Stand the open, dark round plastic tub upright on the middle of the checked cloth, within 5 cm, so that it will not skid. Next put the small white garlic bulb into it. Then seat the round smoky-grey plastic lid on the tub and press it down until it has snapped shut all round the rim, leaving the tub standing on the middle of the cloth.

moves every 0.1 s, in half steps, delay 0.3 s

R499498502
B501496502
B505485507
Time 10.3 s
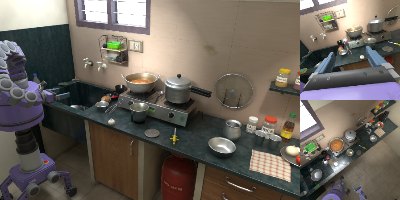C525 R367638579556513582582503443094e294587542

B509471514
B513459520
B516449525
B519444528
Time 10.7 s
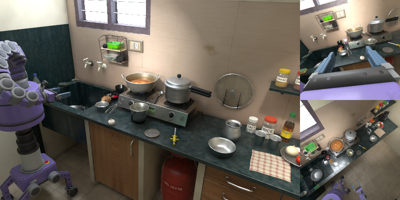C525 R372637581555513583583502445094e303587541

B519444529
B518447527
B515455523
B512466518
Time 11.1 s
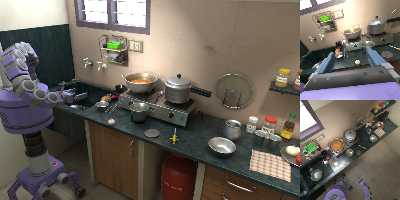C525 R401638580548513587587503452094e334588536

B507479512
hold
hold
hold
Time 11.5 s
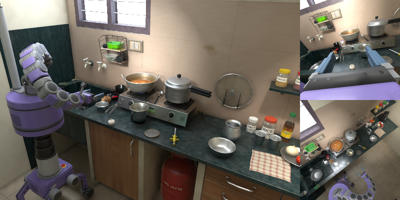C525 R419639582543513589590504456094e350587535

hold
hold
R508504501500500500491 B500500500
R510510524497500503500
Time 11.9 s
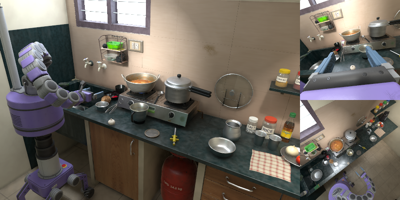C525 R417637584543513589590503457094e351586535

R511516552492500503479
R514526580488498503500
R516534600484498506474
R518538612482498507500
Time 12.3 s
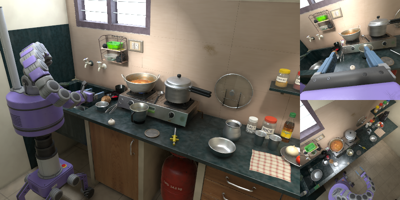C525 R419640589542516589590503457076e353587537

R514540617480498507500
R510542619480498507500
R505542622480498507500
R497540620480498507500
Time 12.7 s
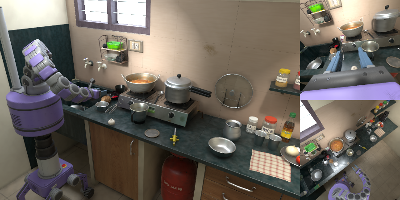C525 R424648612540528587591502458050e361586548

R492538618480498507500
R483540619481498509500
R478542619479498509500
R470542618480498507500
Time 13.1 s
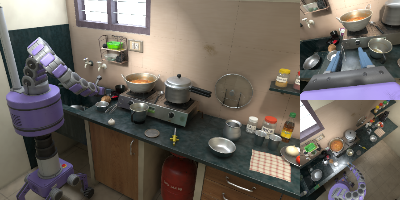C525 R424658637536542583591501460050e369588561

R465538609482498506500
R470526581487500505500
R479514550490500502500
R484510532493500501500
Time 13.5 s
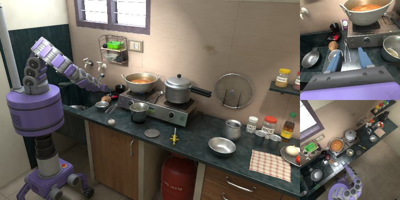C525 R419667662532554577592501461050e375593576

R485510531495498502500
R486508533495498502500
R484510532495500502500
R483512534495500502500
